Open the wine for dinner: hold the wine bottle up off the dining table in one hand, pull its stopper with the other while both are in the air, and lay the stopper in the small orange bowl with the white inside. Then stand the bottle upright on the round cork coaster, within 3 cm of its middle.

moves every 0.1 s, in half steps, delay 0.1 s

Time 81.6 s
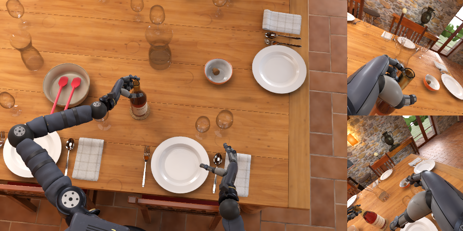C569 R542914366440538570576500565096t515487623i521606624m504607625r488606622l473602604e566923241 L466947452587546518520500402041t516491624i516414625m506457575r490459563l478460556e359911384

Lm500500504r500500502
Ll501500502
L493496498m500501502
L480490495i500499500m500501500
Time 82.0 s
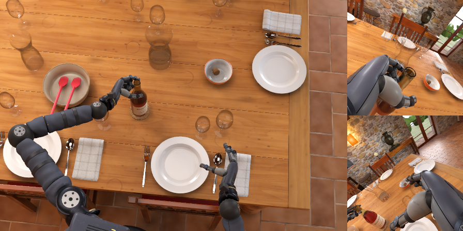C569 R542914366440538570576500565096t515487623i521606624m504607625r488606622l473602604e566923241 L466947452587546518520500402041t515492624i515415625m506457579r490460566l478460558e359911383

L462478492m500500499l500501501
Re499500498 L447468488m500500498e457496458
L440460486m500499496
L444452487m500499496
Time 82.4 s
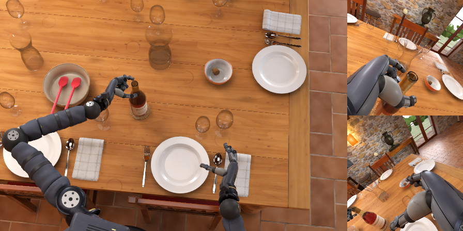C569 R542914366440538570576500565096t515487623i521606624m504607625r488606622l473602604e566923241 L458943450587547518520500402041t515492624i515414625m506458579r490460566l478461560e353910378

L452446491
L462438492
L471438492
L476444494
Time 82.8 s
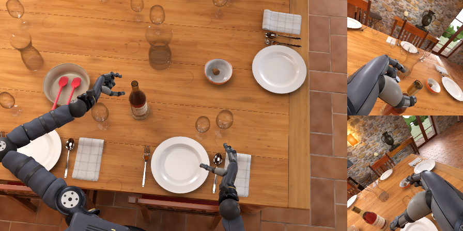C569 R542914366440538570576500565096t515487623i521606624m504607625r488606622l473602604e566923241 L447931448587546518520500402042t515492624i515414625m506457575r490460566l478461560e345907369

L480454495
L485468498
L491480498
L496490499
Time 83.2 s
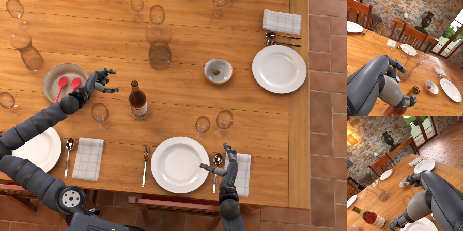C569 R542914366440538570576500565096t515487623i521606624m504607625r488606622l473602604e566923241 L442920447587547518520500402042t515492624i515414625m506457575r490460566l478461560e343903364

hold
hold
hold
hold
L502502501
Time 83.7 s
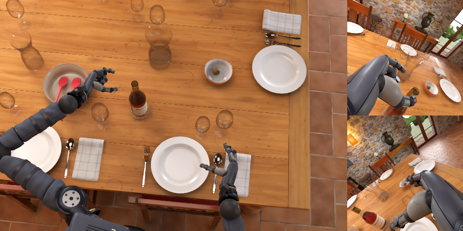C569 R542914366440538570576500565096t515487623i521606624m504607625r488606622l473602604e566923241 L442919447587546518520500402042t515492624i515414625m506457575r490460566l478461560e343903364

L502504501
hold
L501500502
hold
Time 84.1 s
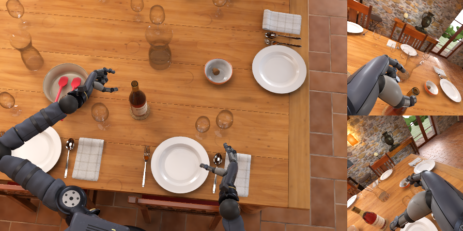C569 R542914366440538570576500565096t515487623i521606624m504607625r488606622l473602604e566923241 L442920447587546518520500402042t515492624i515414625m506457575r490460566l478461560e343903364

hold
hold
hold
hold
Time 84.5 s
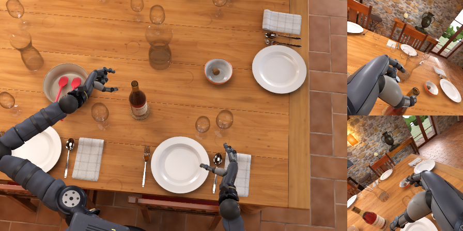C569 R542914366440538570576500565096t515487623i521606624m504607625r488606622l473602604e566923241 L442920447587546518520500402042t515492624i515414625m506457575r490460566l478461560e343903365

hold
hold
hold
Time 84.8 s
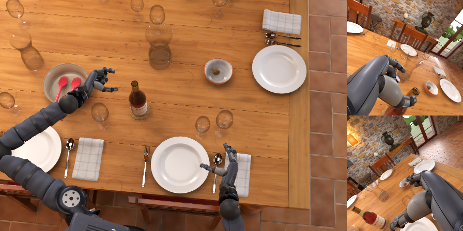C569 R542914366440538570576500565096t515487623i521606624m504607625r488606622l473602604e566923241 L442920447587546518520500402042t515492624i515414625m506457575r490460566l478461560e343903365

hold
hold
hold
hold
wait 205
done
